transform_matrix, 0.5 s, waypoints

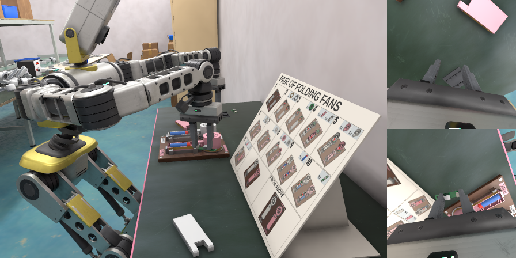R 477 -88 830, 0 1 -100, -100 7 0, 34. L 397 355 824, -1 -1 -100, -85 53 0, 52. Base. Camera 707 -847 1155, -30 89 -33, 95 30 -5
right matrix: -0.071 -0.997 -0.004 0.477 -0.997 0.071 0.007 -0.088 -0.006 0.004 -1.000 0.830; gripper: 0.034
left matrix: -0.530 -0.848 -0.007 0.397 -0.848 0.530 -0.006 0.355 0.009 0.003 -1.000 0.824; gripper: 0.052
base: 0.000 0.000 0.000

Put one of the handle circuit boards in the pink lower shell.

right matrix: -0.734 -0.679 -0.004 0.452 -0.679 0.734 0.009 -0.059 -0.003 0.009 -1.000 0.830; gripper: 0.028
left matrix: -0.796 -0.606 -0.003 0.431 -0.606 0.796 0.000 0.450 0.002 0.002 -1.000 0.814
